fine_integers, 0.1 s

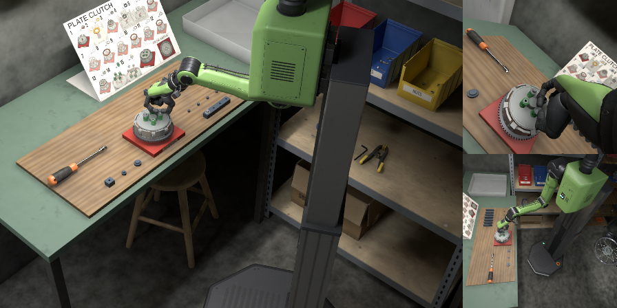R 459 -233 964, 0 0 -100, 97 -23 0, 0, tips 14 36 106, 24 54 108, 7 45 70, -10 41 63. Base. Camera -66 1304 2317, 13 -71 -69, -98 -21 4
45881,-23316,96377,-24648,-19435,52,0,1379,3579,10628,2361,5430,10778,672,4453,6951,-1018,4130,6289,0,0,0

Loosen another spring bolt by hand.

45849,-23362,96198,-24642,-19427,83,0,1130,4029,10478,2457,5032,10627,667,4461,6886,-1016,4128,6254,-2,0,1
